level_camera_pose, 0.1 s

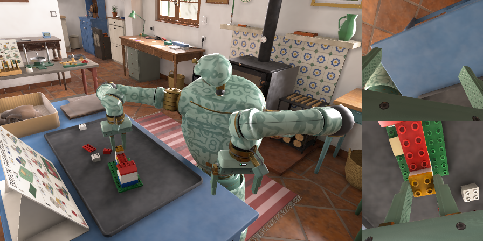R -234 561 827, 2 100 0, -89 1 -45, 31. L 172 482 516, -1 100 -1, -100 -1 -9, 110. Base. Camera 664, 2 46 89, 100 -4 0
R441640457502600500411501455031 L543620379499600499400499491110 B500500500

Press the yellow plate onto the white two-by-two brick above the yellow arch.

R442641457502600500411502455000
